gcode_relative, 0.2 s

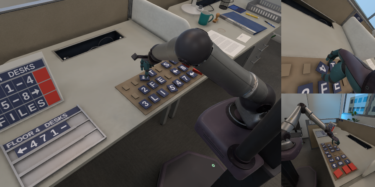R 561 143 63, 0 0 -100, 95 -32 0, 47, tips 15 16 125, 24 78 125, 6 78 125, -10 41 66, -21 39 59. Base. Camera -141 657 794, 56 -41 -72, -49 -86 10

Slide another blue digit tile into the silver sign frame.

G91 G1 X0.3 Y-2.0 Z-6.3 A0.1 B0.0 C-0.5 S47.7
